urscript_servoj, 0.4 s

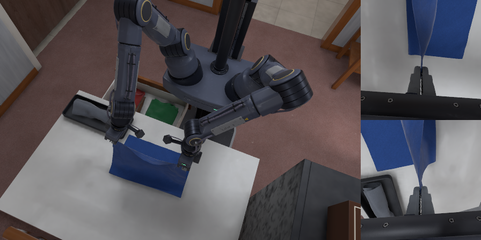R joints -10 33 -16 105 -42 35 -59, 501 -281 977, 21 -21 -95, 98 -1 21, 2. L joints -11 48 21 98 -56 49 -24, 496 19 971, 22 0 -98, -98 1 -22, 2. Torso joints 590. Base. Camera 808 71 1940, -45 -13 -88, -36 93 5
servoj([-0.1780, 0.5758, -0.2759, 1.8330, -0.7289, 0.6191, -1.0361]) # right
rq_move(250) # right
servoj([-0.1924, 0.8377, 0.3644, 1.7056, -0.9855, 0.8471, -0.4237]) # left
rq_move(250) # left
set_torso([0.590])
set_base([0.000, 0.000, 0.0000])

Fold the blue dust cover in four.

servoj([-0.3860, 0.6176, -0.5978, 2.0847, -1.0109, 0.2240, -0.6763]) # right
rq_move(255) # right
servoj([-0.3347, 0.8205, 0.2095, 1.9441, -1.2964, 0.6360, 0.0002]) # left
rq_move(255) # left
set_torso([0.588])
